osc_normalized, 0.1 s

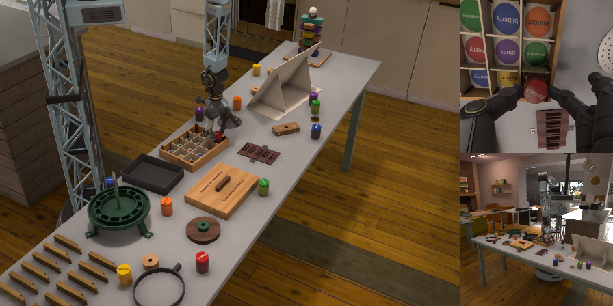R 501 -235 73, 4 3 -100, 74 67 5, 38, tips 0 -33 176, 30 95 177, 0 28 178, -30 108 171. Base. Camera 184 -1881 1194, 18 79 -59, 98 -21 1

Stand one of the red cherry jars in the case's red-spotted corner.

[0.000, 0.000, 0.008, 0.000, 0.000, 0.000, 0.49, 0.000, 0.000, 0.000, 0.000, 0.000, 0.000, 0.000, 0.000, 0.000, 0.000, 0.000, 0.000, 0.000, 0.000, 0.000]
